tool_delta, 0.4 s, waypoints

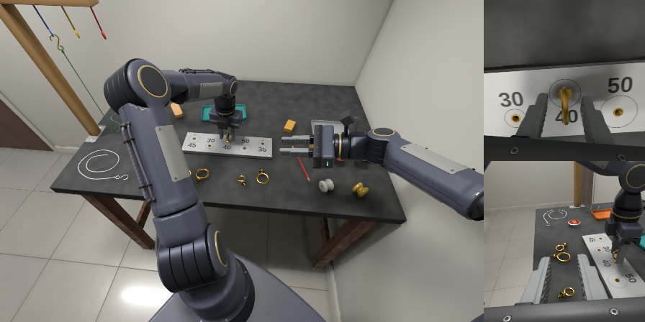R 118 434 398, -94 25 23, 23 -4 97, 30. L -56 601 601, 0 100 -1, 97 0 -26, 38. Camera 649, 0 78 62, 100 0 0

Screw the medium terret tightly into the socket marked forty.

R500500500 L501501493500500497502
